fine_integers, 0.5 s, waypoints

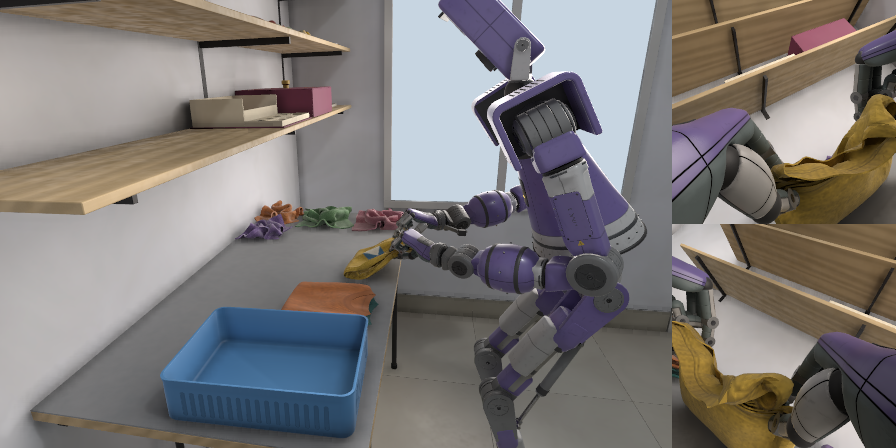R 376 -137 87, 72 36 -59, 53 27 81, 0, tips 15 36 124, 16 55 126, 7 45 62, -10 44 55. L 377 -5 86, 72 -36 -59, -53 27 -81, 0, tips 16 -37 124, 16 -56 125, 6 -45 63, -10 -43 56. Base. Camera 287 1167 569, 21 -93 -32, -98 -21 -3
37608,-13711,8687,12798,20842,10560,0,1543,3589,12399,1627,5507,12556,679,4513,6243,-1008,4364,5550,37664,-500,8612,-12816,20834,-10562,0,1565,-3685,12351,1623,-5566,12507,646,-4502,6274,-989,-4259,5628,0,0,0

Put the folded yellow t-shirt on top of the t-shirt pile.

50827,-13700,22931,13913,22675,8290,0,1736,5512,11686,1997,3459,11660,678,4510,6227,-1007,4372,5552,50862,-607,22942,-13908,22588,-8246,0,1667,-5424,11691,1899,-3696,11699,643,-4499,6258,-986,-4212,5638,0,0,0
